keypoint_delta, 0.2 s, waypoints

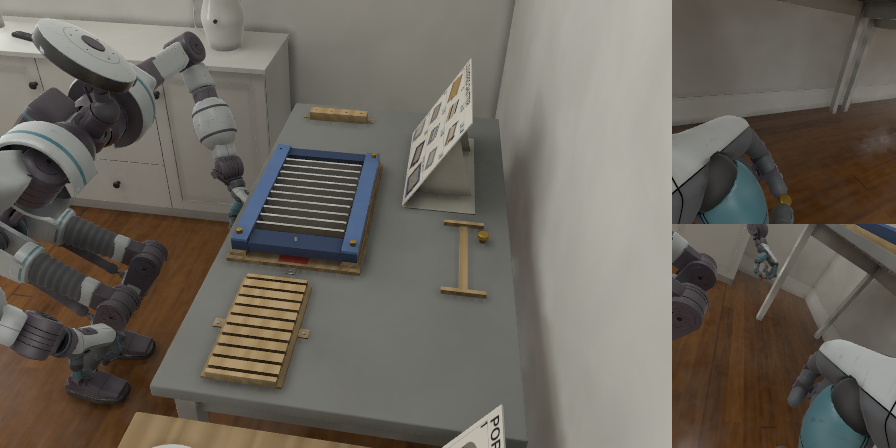R -551 1146 979, 0 100 0, 61 0 79, 29, tips 24 24 134, 24 93 136, 9 55 93. L -324 1304 1713, -22 79 -58, -94 0 35, 1, tips 25 -42 134, 27 -71 136, 9 -56 79. Base. Camera 1736, 0 59 81, 100 0 0

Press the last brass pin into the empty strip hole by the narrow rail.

R500500500497500496503500503t500500500i500501500m500500499 L460427542501471466493471471t502488495i502511494m500500500 B501500500
